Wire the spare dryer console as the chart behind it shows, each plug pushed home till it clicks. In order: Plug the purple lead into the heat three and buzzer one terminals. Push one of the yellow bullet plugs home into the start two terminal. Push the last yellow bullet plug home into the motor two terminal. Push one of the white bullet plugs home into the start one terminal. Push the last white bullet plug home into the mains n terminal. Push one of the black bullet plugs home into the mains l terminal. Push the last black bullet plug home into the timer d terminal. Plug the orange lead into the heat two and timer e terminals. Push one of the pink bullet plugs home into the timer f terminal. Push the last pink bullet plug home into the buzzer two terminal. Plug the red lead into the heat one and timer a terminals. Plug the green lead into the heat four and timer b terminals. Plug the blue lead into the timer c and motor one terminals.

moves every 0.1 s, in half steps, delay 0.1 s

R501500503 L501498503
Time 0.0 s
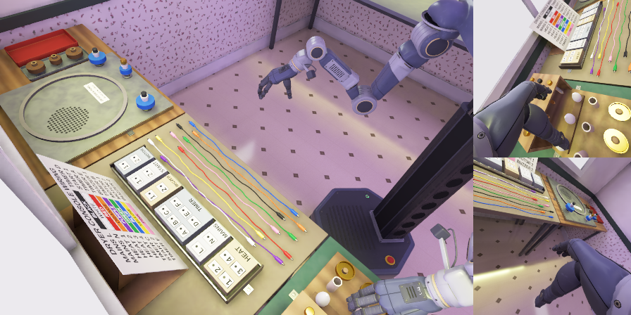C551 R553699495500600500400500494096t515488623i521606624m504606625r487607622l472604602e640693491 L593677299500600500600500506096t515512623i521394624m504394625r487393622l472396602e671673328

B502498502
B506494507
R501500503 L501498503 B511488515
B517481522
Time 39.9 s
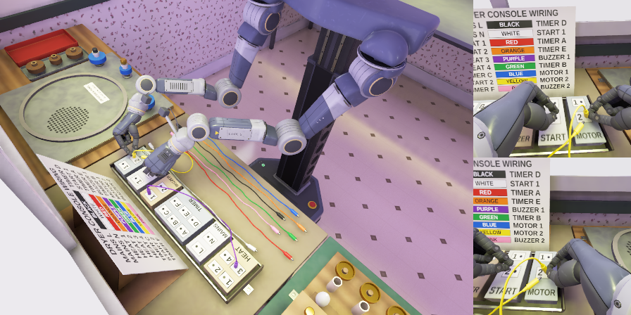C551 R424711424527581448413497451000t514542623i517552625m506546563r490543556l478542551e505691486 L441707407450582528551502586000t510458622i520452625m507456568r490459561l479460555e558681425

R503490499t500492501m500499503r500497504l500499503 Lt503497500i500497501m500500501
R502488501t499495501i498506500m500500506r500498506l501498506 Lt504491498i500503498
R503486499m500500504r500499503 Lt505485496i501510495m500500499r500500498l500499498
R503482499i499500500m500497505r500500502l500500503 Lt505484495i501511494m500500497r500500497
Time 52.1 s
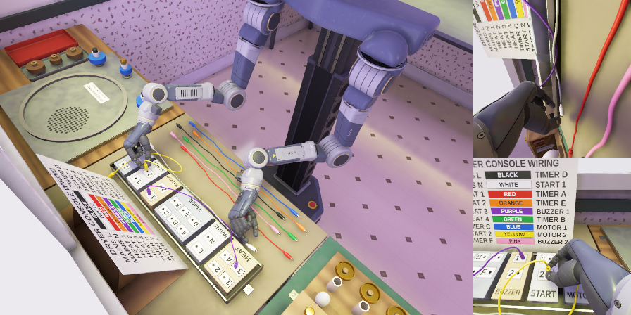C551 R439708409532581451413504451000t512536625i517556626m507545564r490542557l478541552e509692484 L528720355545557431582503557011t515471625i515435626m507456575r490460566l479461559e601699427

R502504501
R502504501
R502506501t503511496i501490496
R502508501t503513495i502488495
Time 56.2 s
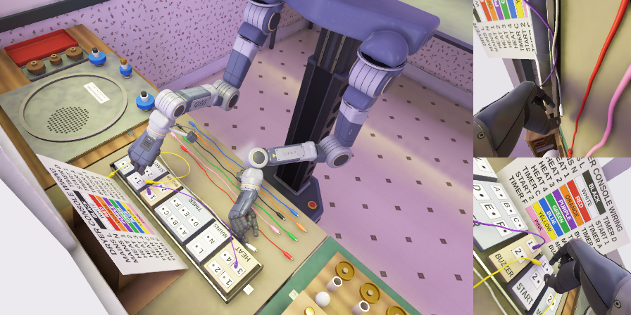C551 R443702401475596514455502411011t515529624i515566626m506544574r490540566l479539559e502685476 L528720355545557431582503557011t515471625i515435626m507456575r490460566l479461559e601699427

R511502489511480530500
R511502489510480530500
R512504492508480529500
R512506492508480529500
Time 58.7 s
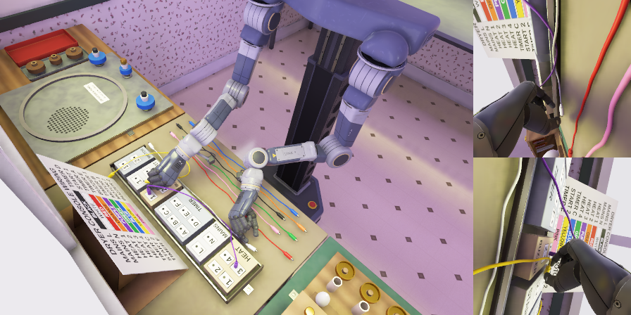C551 R446713396418557503496500400005t515533623i516561625m506544573r490540565l479539559e513695492 L528720355545557431582503557011t515471625i515435626m507456575r490460566l479461559e601699427

R502504501t499501501i500499501
Rt500503500i501496500
Rt500504500i501495500
Rt500504500i501495500
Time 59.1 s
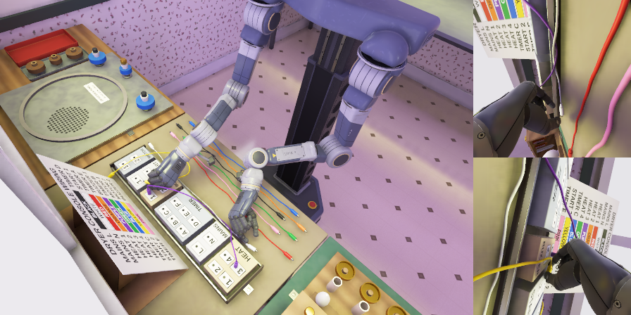C551 R446714395418557503496500400002t515534624i516560626m506544574r490540566l478539560e513695492 L528720355545557431582503557011t515471625i515435626m507456575r490460566l479461559e601699427

Rt500501500i500498499
R499496502t501505498i501494497m500500499r500500498l501500499
R499488502t501508497i501492496m500500497r500500497l501500497
R501478503t500505498i500496498
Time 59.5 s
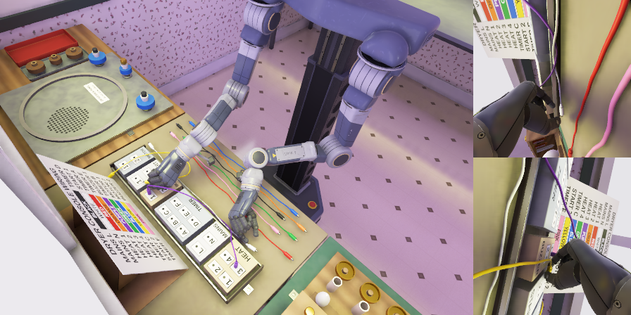C551 R446713396418557503496500400001t515535624i516558625m506544574r490540565l479539559e513695492 L528720355545557431582503557011t515471625i515435626m507456575r490460566l479461559e601699427

R502470501i500495499m500500497r500500497
R502468501m500500497r500500497l500500498
R502480501t501505499m500500497l500500498
hold
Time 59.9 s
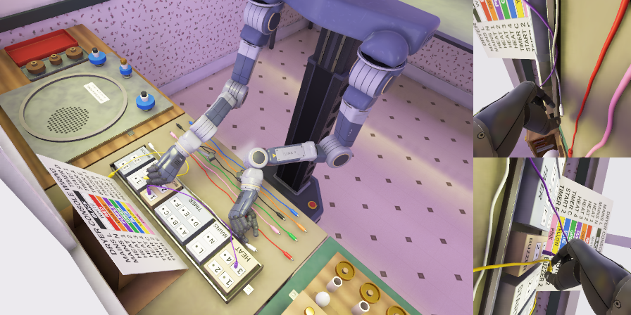C551 R446707396418557503496500400001t515535624i516557625m506544570r490540562l479539556e512695491 L528720355545557431582503557011t515471625i515435626m507456575r490460566l479461559e601699427

Rm500500498r500501498l500501498
hold
hold
R499496502499506493500t501507498i501494498m500500498r500501499
R499494504498512484500t501508498l500500499
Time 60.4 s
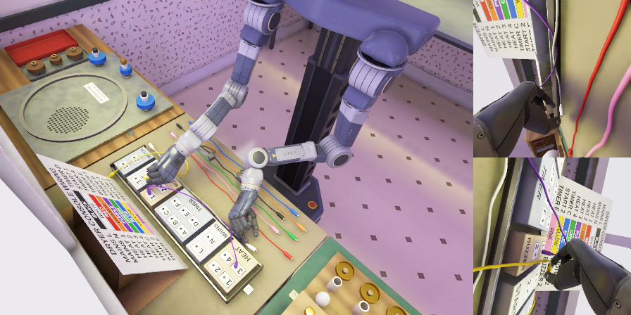C551 R446707395418557503496500400001t515535624i516557625m506544568r490541560l478540554e512695491 L528720355545557431582503557011t515471625i515435626m507456575r490460566l479461559e601699427

R496492505496516477500m500500498r500501499
R494492509494518472500m500500498r499501498l500501499
R493490508492520471500
R492488510492522471500
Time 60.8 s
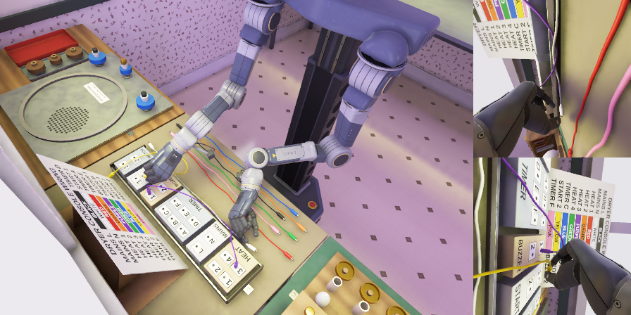C551 R445707397429570510485499401001t515535624i516557625m506544566r490542558l478541553e509693487 L528720355545557431582503557011t515471625i515435626m507456575r490460566l479461559e601699427

R494490510490522470500
R494490510488520471500
R491490512488520471500
R491490512488520471500
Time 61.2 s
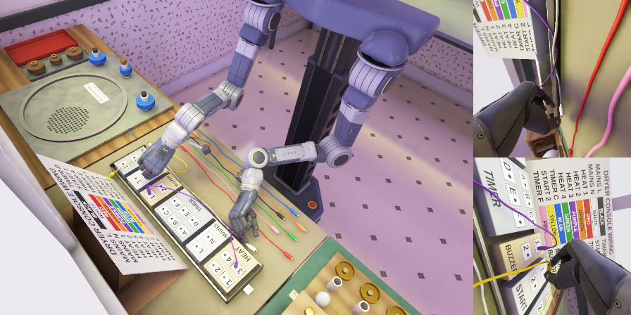C551 R444705399449585514468496405001t515535624i516557625m506544565r489542558l478541553e507690482 L528720355545557431582503557011t515471625i515435626m507456575r490460566l479461559e601699427

R491490512487520473500
R492492514484520474500
R492492514482520475500
R492492514482520475500
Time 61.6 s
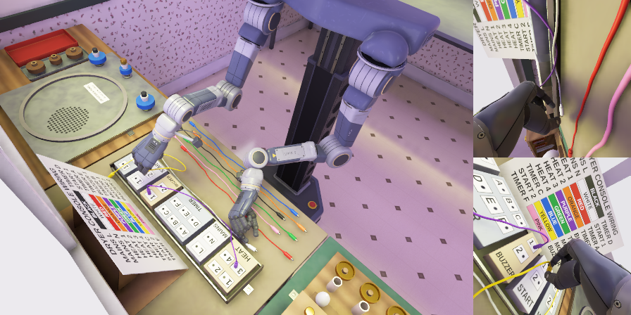C551 R443704401470595511453495412001t515535624i516557625m506544565r489542558l478541553e505688480 L528720355545557431582503557011t515471625i515435626m507456575r490460566l479461559e601699427

R492494514482520475500
R492494514481520477500
R492496514481520477500
R494496515478518478500
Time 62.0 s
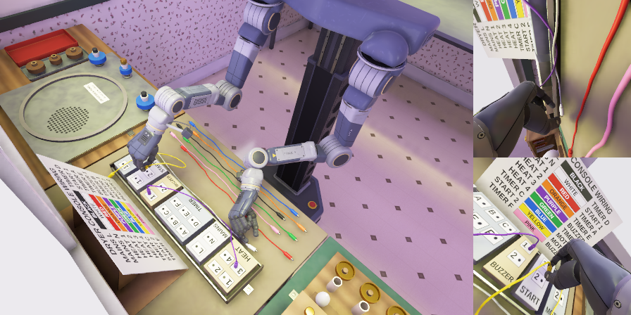C551 R442703403489599499439493421001t515535624i516557625m506544565r489542558l478541553e504688480 L528720355545557431582503557011t515471625i515435626m507456575r490460566l479461559e601699427

R493496517476518480500
R493498517476520480500
R494502515477520482500
R494502515474518483500
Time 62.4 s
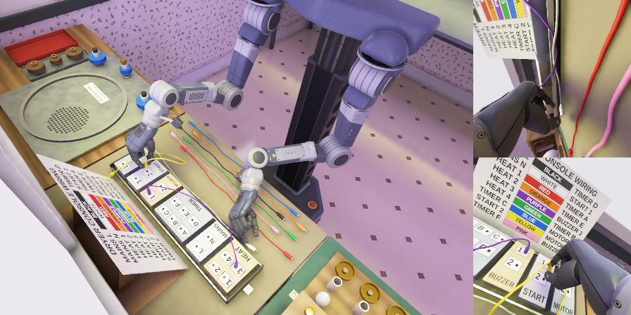C551 R441703406505598482427491433001t515535624i516557625m506544565r489542558l478541553e506690482 L528720355545557431582503557011t515471625i515435626m507456575r490460566l479461559e601699427

R496506516474518483500
R497508514476518486500
R498510510478514489500
R499510508484510491500
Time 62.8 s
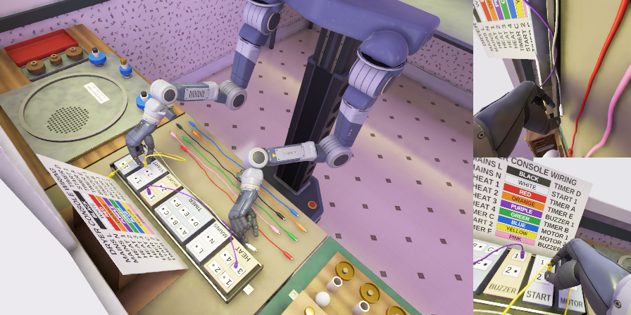C551 R440704408513592462417489446001t515535624i516557625m506544565r489542558l478541553e510693486 L528720355545557431582503557011t515471625i515435626m507456575r490460566l479461559e601699427

R499510504
R499510502498502499500
R502506501
R504504501
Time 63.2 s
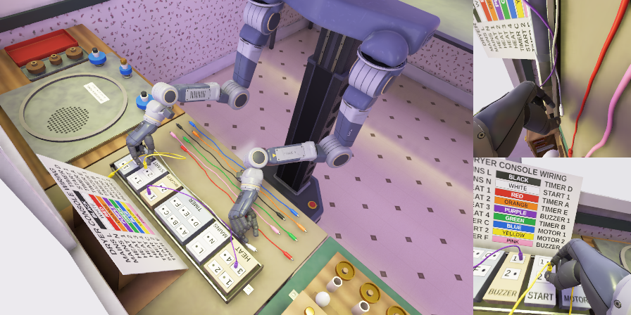C551 R439706409514588455414489451001t515535624i516557625m506544565r489542558l478541553e512694488 L528720355545557431582503557011t515471625i515435626m507456575r490460566l479461559e601699427

R502502501
R502502501
hold
hold
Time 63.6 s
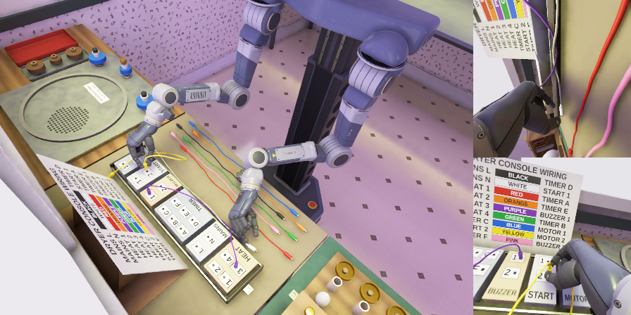C551 R439707409514588455414489451001t515535624i516557625m506544565r489542558l478541553e512694489 L528720355545557431582503557011t515471625i515435626m507456575r490460566l479461559e601699427

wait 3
R502500501501498498500t502510497i501492498m500500499l501500499
R502502501500498494500r500501499
R500502500m500501498l500500499
R500504500r500501499
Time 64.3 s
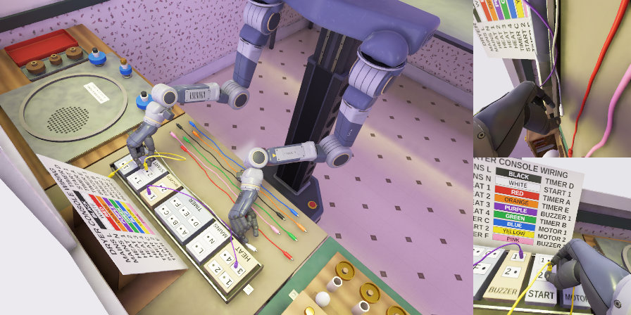C551 R439708409517588456414491450000t515536624i516558626m506544564r490542557l478541552e512694488 L528720355545557431582503557011t515471625i515435626m507456575r490460566l479461559e601699427

R502506501
R504506501
R502504501
R502506501
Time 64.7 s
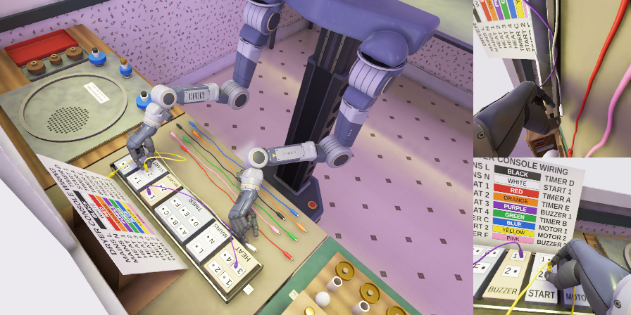C551 R439709409517588455414491450001t515536624i516558626m506545563r490543557l478541552e512694488 L528720355545557431582503557011t515471625i515435626m507456575r490460566l479461559e601699427

R501508503t501510497i501490497r500500499l500501499
R503508503t501512496i502488496
R504508501t501514495i502486495
R502508501t501516494i503484494l501500500
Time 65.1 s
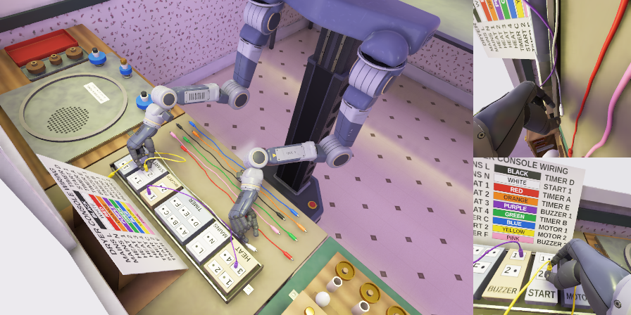C551 R439709409517588455414491450000t516536624i516557626m506545563r490543556l478542551e512694489 L528720355545557431582503557011t515471625i515435626m507456575r490460566l479461559e601699427

Rt501518493i503482492
Rt502519492i504480491
hold
Rt501519493
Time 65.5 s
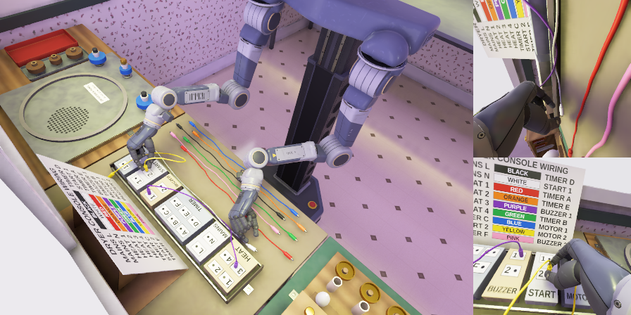C551 R439710409517588455414491450000t516537624i516557626m506545563r490543556l478542551e512694489 L528720355545557431582503557011t515471625i515435626m507456575r490460566l479461559e600699427

R502504501
hold
Rt503518493
hold
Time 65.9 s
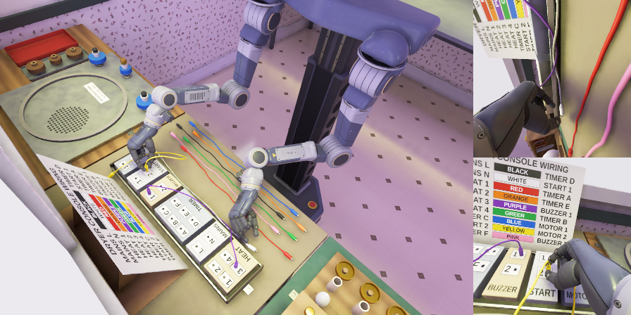C551 R440710409517588455414492450000t515538623i523557626m506545563r490543556l478542551e512694489 L528720355545557431582503557011t515471625i515435626m507456575r490460566l479461559e600699427

hold
R530504469
R562502437t504515495i496483493
R575498425t501509497i496490496
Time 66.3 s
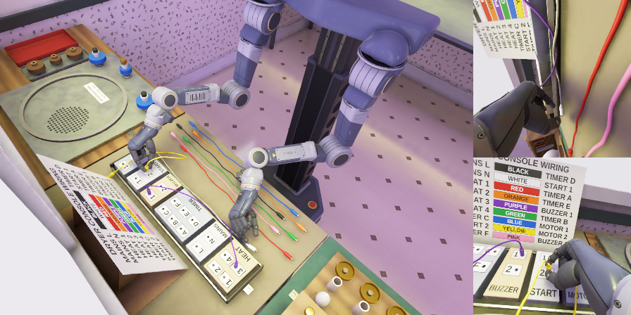C551 R442710406517588456414492450000t515540622i523553624m506545563r490543556l478542551e513694488 L528720355545557431582503557011t515471625i515435626m507456575r490460566l479461559e600699427

R574496428t502505499i497494498
R570496433t501496503i498503502m500498511r500497510l501497509
R544496460t502499502i499500501
Rt502501502i499499501m500499510r500498509
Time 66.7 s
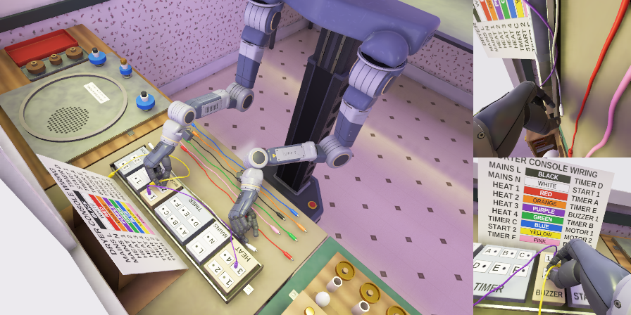C551 R458710390517588456414491450000t513541623i517552624m506545564r490542557l478541552e517694485 L528720355545557432582503557011t515471625i515435626m507456575r490460566l479461559e601699427

Rt501504501i500496500
R501498503t501505500i501495499
Rt501507499i501495498
Rt501505498i501496499
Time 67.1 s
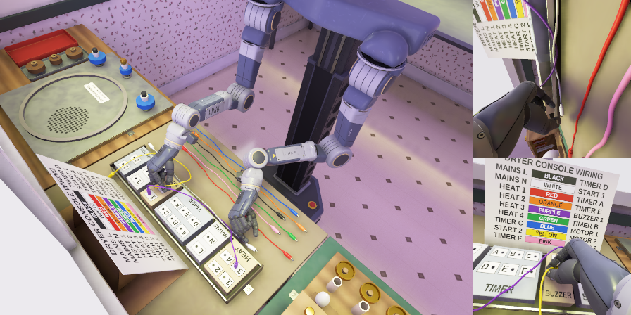C551 R459710388517588456414491450000t514541625i517551626m506544574r490540566l479539560e517694485 L528720355545557431582503557011t515471625i515435626m507456575r490460566l479461559e601699427

Rt501509496i501492497m500500497r500500498l500500498
Rt502511496i502490497r500500497l501500497
Rt502513495i502487495m500500497
R501494503m500500497r500500497l501501497
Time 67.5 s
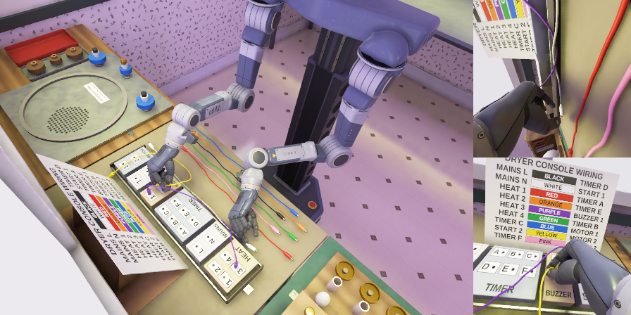C551 R460710388517588456414491450000t514542625i517551626m506544572r490540565l479539558e517694485 L528720355545557431582503557011t515471625i515435626m507456575r490460566l479461559e601699427

R503488503m500500497r500500497
R507482505502500501500m500500497l500500498
R506480507507494505500m500500497r500500497l500500498
R506478507516486509500m500500497l500500498
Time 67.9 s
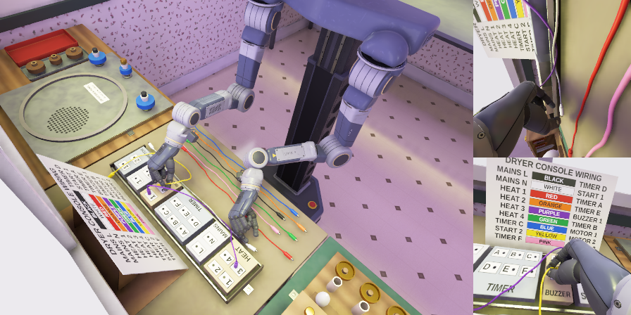C551 R460708389517588456414492450000t513542624i517551626m507544569r490540561l479540555e517694485 L528720355545557431582503557011t515471625i515435626m507456575r490460566l479461559e601699427

R503480508522482511500m500500497r500501497l500501498
R502482512523478513500m500500497l500501498
R499488514524478516500m500500497r500501498l500501498
R498490516523478518500m500501498r500501498
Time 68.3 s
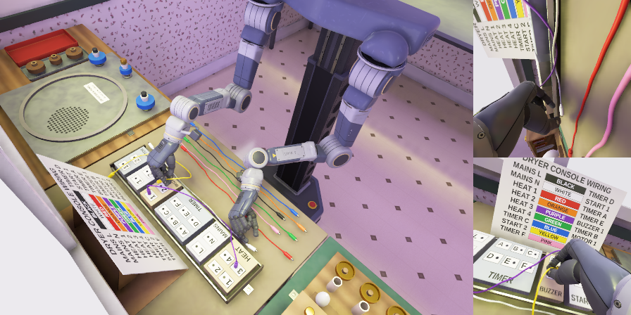C551 R461704391514595471422493438000t513542624i517551626m507544565r490541558l478541553e513692481 L528720355545557431582503557011t515471625i515435626m507456575r490460566l479461559e601699427

R497494518523476518500l500501499
R497496518522476520500m500501499r500501499l500501499
R497500518520478521500r500502499
R497500518520478521500
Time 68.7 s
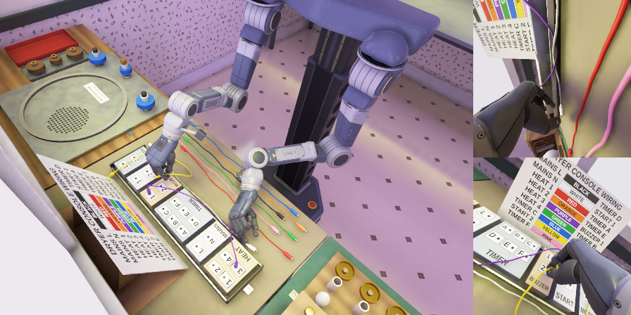C551 R459703395504599491435495424000t513542624i517551626m507545563r490541556l478542551e510690479 L528720355545557431582503557011t515471625i515435626m507456575r490460566l479461559e601699427

R497498518519476523500
R497498518516476524500
R500500517516476524500
R500500517516478524500
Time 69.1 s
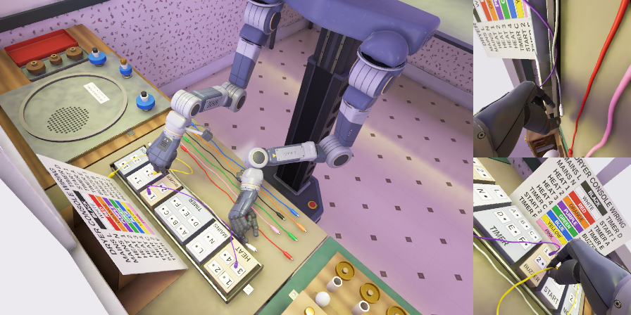C551 R458703400487599504451497413000t513542624i517551626m507545563r490543556l478542551e509690481 L528720355545557431582503557011t515471625i515435626m507456575r490460566l479461559e601699427

R500500515514478525500
R502500512512476524500
R501500509509480521500
R502500505507486516500
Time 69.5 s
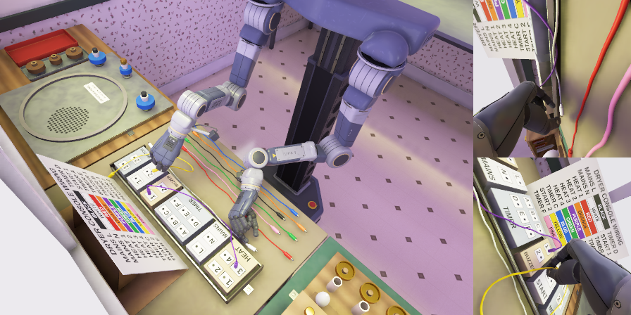C551 R457704403467594511468499405000t513542624i517551626m507545563r490543556l478542551e510692484 L528720355545557431582503557011t515471625i515435626m507456575r490460566l479461559e601699427

R500500504503494508500
R501500503501498503500
hold
hold
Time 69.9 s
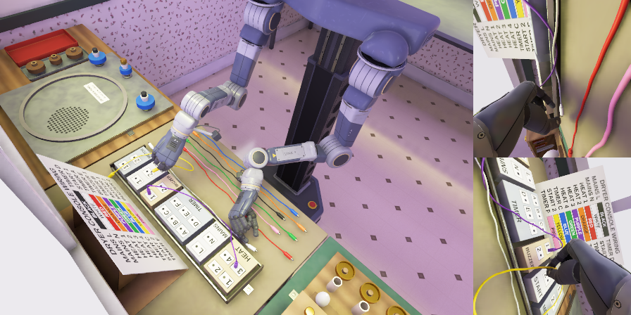C551 R456704404459591511474500403000t513542624i517551626m507545563r490543556l478542551e510693485 L528720355545557431582503557011t515471625i515435626m507456575r490460566l479461559e601699427

hold
R499502504499500502500
R495506507
R491512512500500504500
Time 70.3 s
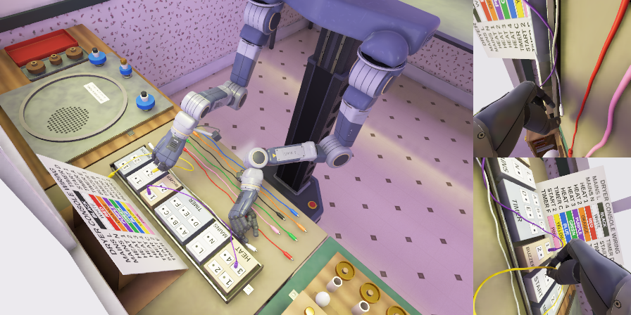C551 R456704404459590511474500403000t513542624i517551626m507545563r490543556l478542551e510693486 L528720355545557431582503557011t515471625i515435626m507456575r490460566l479461559e601699427

R488516514502500505500
R491522512502500505500
R494526510500500506500
R498524506500500506500
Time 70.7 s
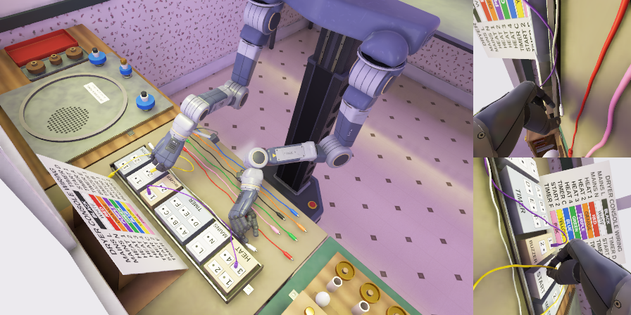C551 R454709406455589512474500403000t513542624i517551626m507545563r490543556l478542551e512694488 L528720355545557431582503557011t515471625i515435626m507456575r490460566l479461559e601699427

R501520503502500505500
R502514501502500505500
R502508501
Rt503506497i501494497m500499503r500499502l500499501
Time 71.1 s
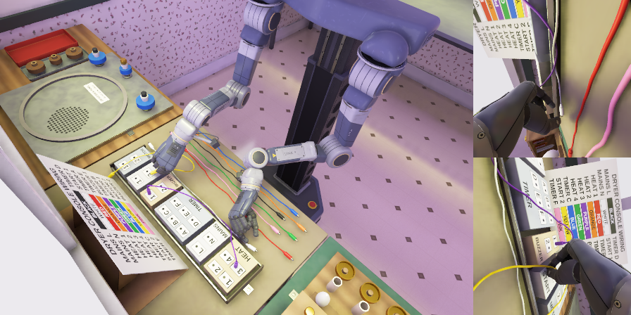C551 R453713407452587513474500403000t513542624i517551626m507545563r490543556l478542551e514695491 L528720355545557431582503557011t515471625i515435626m507456575r490460566l479461559e601699427

Rt502495500i499505500m500499506r500498506l501498505
Rt502488500i498512500m500499510l501497506
Rt502488500i498513500m500500509r500498508l501498507
R499500502i499512500m500498504
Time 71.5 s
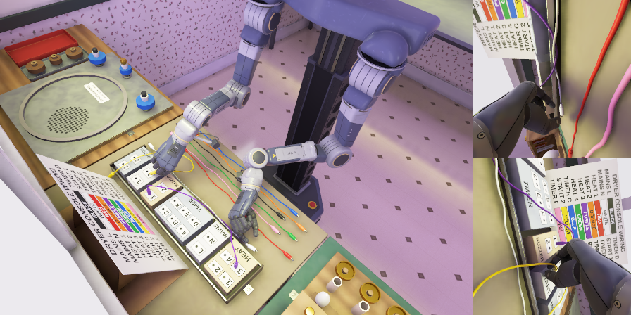C551 R453713407452587513474500403000t515536624i516557625m507544570r490541561l479539556e514695491 L528720355545557431582503557011t515471625i515435626m507456575r490460566l479461559e601699427

Rt500495500i499505500m500500502r500499503l500500502
Rr500500502l500500501
Rt500497500
hold
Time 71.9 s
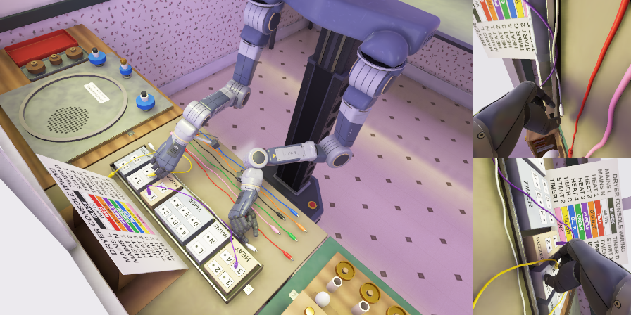C551 R453713407452587513474500403010t515529624i515565625m507543574r490540566l479539559e514695491 L528720355545557431582503557011t515471625i515435626m507456575r490460566l479461559e601699427

Rt500498501
R502498501
Rt501500501
R502498501
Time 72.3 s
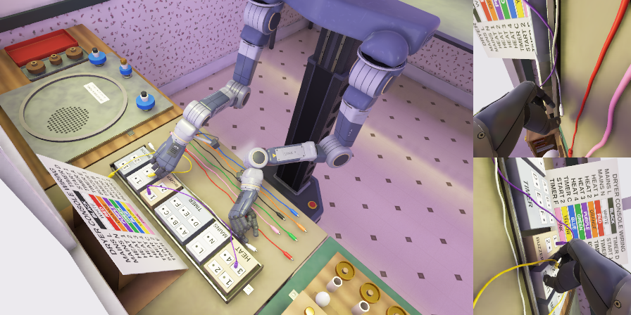C551 R453713407452587513474500403012t514528625i515565625m507543574r490540566l479539559e514695491 L528720355545557431582503557011t515471625i515435626m507456575r490460566l479461559e601699427

R502496501
R502494501
R502492501501500503500t500501500
R502488501502500512500
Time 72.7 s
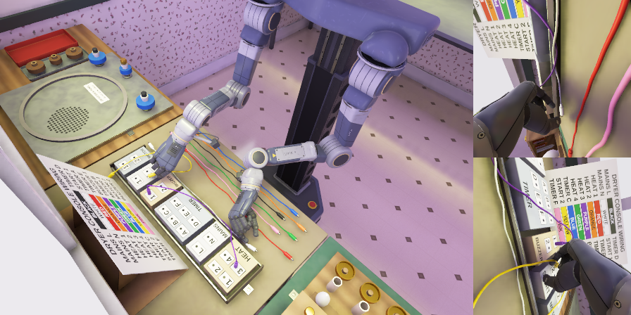C551 R453712407452587513474500403011t515528625i515565625m507543574r490540566l479539559e514695491 L528720355545557431582503557011t515471625i515435626m507456575r490460566l479461559e601699427

R504486501504500521500
R504486501508500529500
R502486501508500533500
R499490502509500536500
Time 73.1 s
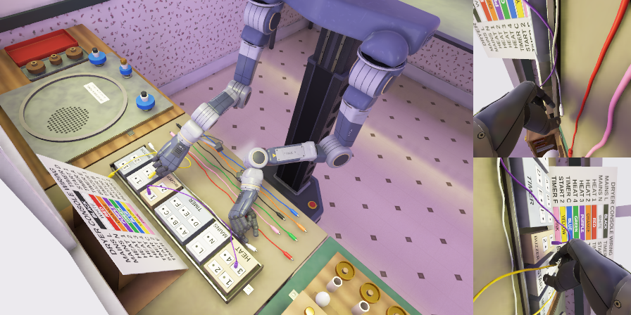C551 R453709407437576517474500403011t515529625i515565625m507543574r490540566l479539559e515696491 L528720355545557431582503557011t515471625i515435626m507456575r490460566l479461559e601699427

R497496503508500533500
R497498501507500525500
R499498502504500517500
R501498503503500510500
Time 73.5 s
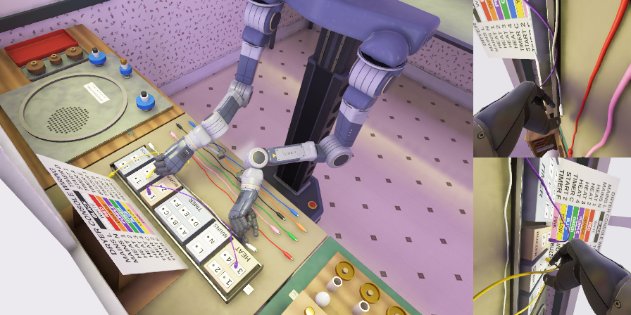C551 R451708407422560521474500403011t515529625i515565625m507543574r490540566l479539559e517697493 L528720355545557431582503557011t515471625i515435626m507456575r490460566l479461559e601699427

hold
hold
hold
hold
R503504503
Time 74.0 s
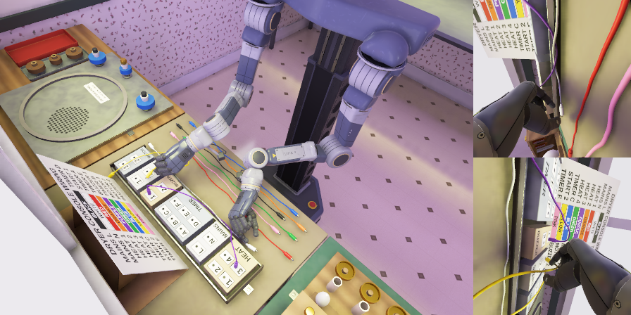C551 R451707407421557521474500403011t515529625i515565625m507543574r490540566l479539559e518697494 L528720355545557431582503557011t515471625i515435626m507456575r490460566l479461559e601699427

R505510504
R508516507
R510518508
R508518507
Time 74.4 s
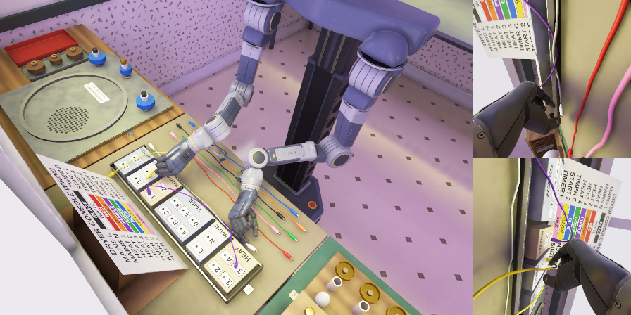C551 R452710408421557521474500403011t515529625i515565625m507543574r490540566l479539559e519697495 L528720355545557431582503557011t515471625i515435626m507456575r490460566l479461559e601699427

R506514507
R509506504
R513498499
R519494497
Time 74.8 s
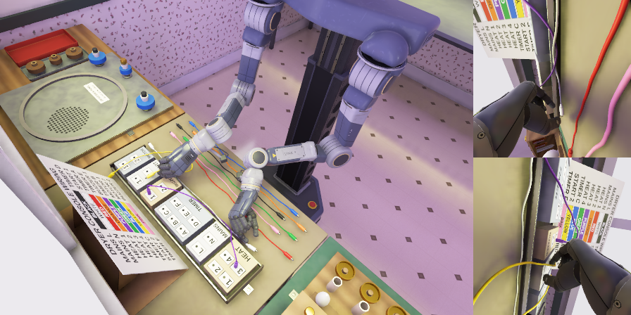C551 R454713409421557521474500403011t515529625i515565625m507543574r490540566l479539559e520698497 L528720355545557431582503557011t515471625i515435626m507456575r490460566l479461559e601699427

R519492497
R513490499
R506488500
R503484499500498500500
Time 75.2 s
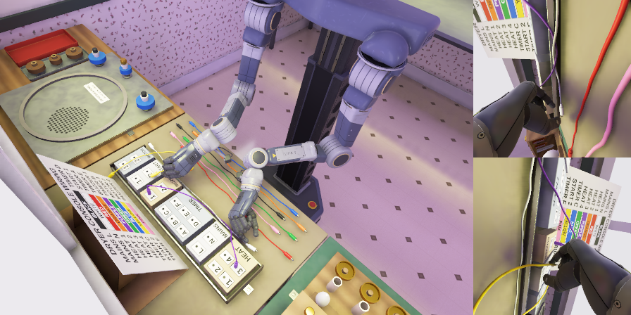C551 R457711408421557521474500403011t515529625i515565625m507543574r490540566l479539559e520698497 L528720355545557431582503557011t515471625i515435626m507456575r490460566l479461559e600699427

R501478498500494500500
R494478498500482500500
R488484497500472500500
R481492499500468500500
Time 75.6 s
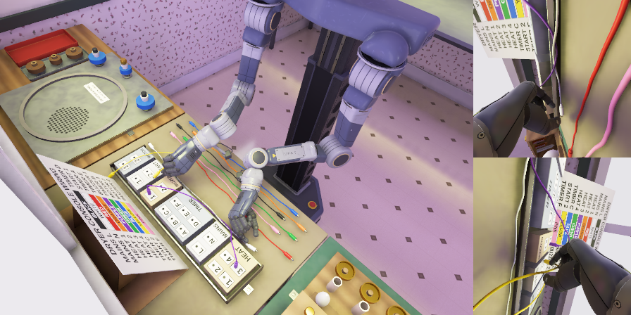C551 R457708407420557516481500402011t515529625i515565625m507543574r490540566l479539559e520698497 L528720355545557432582503557011t515471625i515435626m507456575r490460566l479461559e600699427

R477498497498466499500
R478502496498466499500
R480500496500466500500
R483500500500466500500
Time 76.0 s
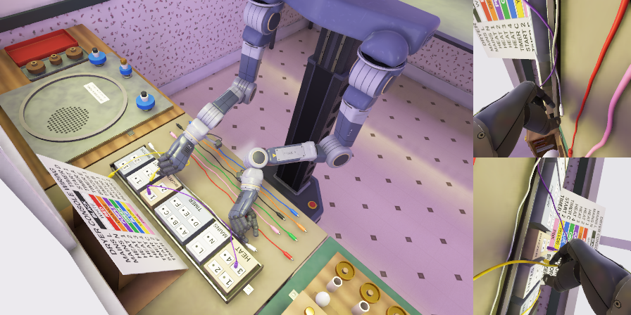C551 R452707405419558495506500400011t515529625i515565625m507543574r490540566l479539559e521698501 L528720355545557431582503557011t515471625i515435626m507456575r490460566l479461559e601699427

R487498501499468502500
R491498501499474502500
R496498499500482500500
hold
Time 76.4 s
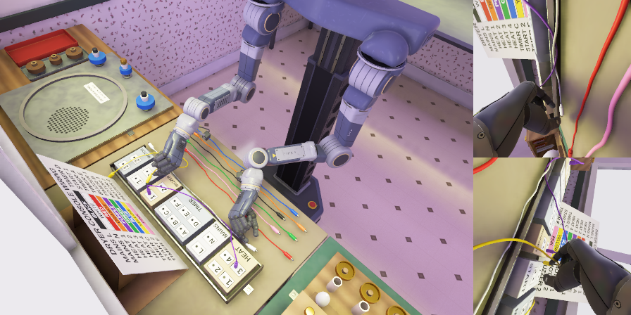C551 R449707405421557476529500404011t515529625i515565625m507543574r490540566l479539559e519698503 L528720355545557431582503557011t515471625i515435626m507456575r490460566l479461559e600699427

R502500501
hold
hold
hold
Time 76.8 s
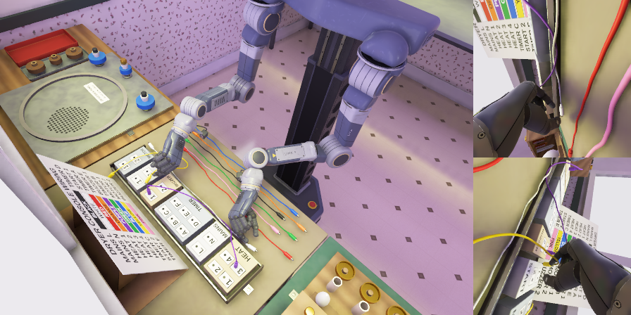C551 R449707404422557473532500405011t515529625i515565625m507543574r490540566l479539559e518698503 L528720355545557431582503557011t515471625i515435626m507456575r490460566l479461559e601699427

R501498503499502493500
R500496504499504482500
R497494507498508473500
R494496509496510468500
